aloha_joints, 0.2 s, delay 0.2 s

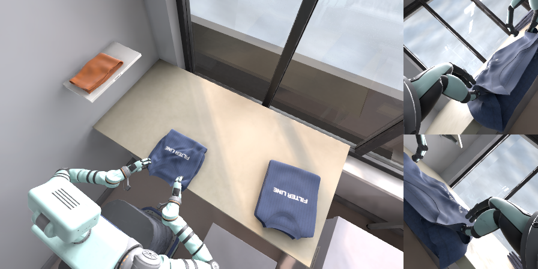R joints 25 51 -55 136 -9 -70 93, 431 -108 48, 58 20 -79, 75 25 61, 18, tips 13 25 104, 18 55 105, 4 55 105. L joints 15 47 -47 137 -14 -59 81, 418 104 47, 60 -24 -77, -71 28 -64, 15, tips 13 -27 104, 18 -54 105, 3 -55 105. Torso joints 204. Base. Camera 276 -386 1151, 37 26 -89, 52 -85 -3
[0.262, 0.814, -0.818, 2.389, -0.244, -1.036, 1.416, 0.18, 0.013, -0.027, 0.104, 0.018, -0.054, 0.105, 0.003, -0.055, 0.105, 0.441, 0.897, -0.956, 2.380, -0.165, -1.218, 1.621, 0.22, 0.013, 0.025, 0.104, 0.018, 0.055, 0.105, 0.004, 0.055, 0.105, 0.204, 0.000, 0.000, 0.000]

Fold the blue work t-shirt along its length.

[0.262, 0.808, -0.817, 2.397, -0.205, -1.076, 1.403, 0.13, 0.013, -0.028, 0.104, 0.018, -0.051, 0.105, 0.003, -0.051, 0.105, 0.438, 0.893, -0.953, 2.383, -0.133, -1.239, 1.613, 0.15, 0.013, 0.028, 0.103, 0.018, 0.052, 0.105, 0.004, 0.054, 0.105, 0.204, 0.000, 0.000, 0.000]
